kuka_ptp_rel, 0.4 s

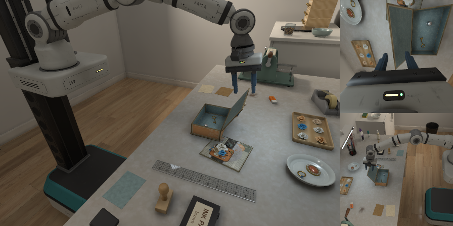R joints -12 68 44 -2 58 102, 829 157 918, 19 1 -98, -98 -2 -19, 48. Torso joints 552. Camera 893 -518 1221, -41 74 -53, 89 46 -4

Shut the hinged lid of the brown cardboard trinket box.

PTP_REL {A1 -0.40, A2 -5.42, A3 13.11, A4 -0.50, A5 -7.98, A6 1.34}
